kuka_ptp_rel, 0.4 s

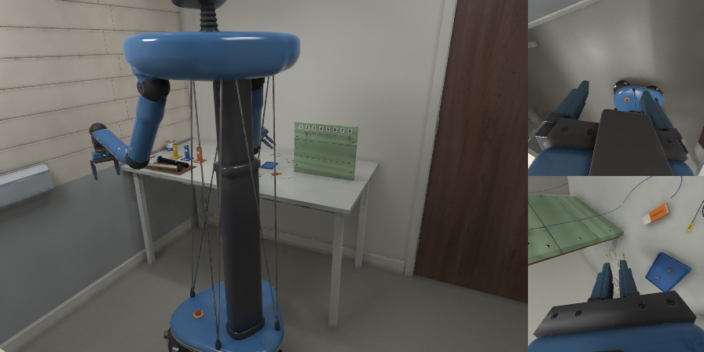R joints 27 15 94 -50 -109 -12, 376 -549 161, -43 -60 -68, 35 58 -73, 16. L joints 15 25 86 0 -111 -15, 560 348 134, 0 0 -100, 0 -100 0, 94. Torso joints 704. Base. Camera -1193 642 716, 76 -54 -36, -59 -81 -2

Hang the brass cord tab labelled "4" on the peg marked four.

R: PTP_REL {A1 0.00, A2 -0.06, A3 0.14, A4 -0.01, A5 -0.03, A6 -0.04}
L: PTP_REL {A1 0.03, A2 -0.05, A3 0.12, A4 0.02, A5 -0.04, A6 -0.03}
SET_base({forward 32.7, left -4.5, turn_left -2.27})
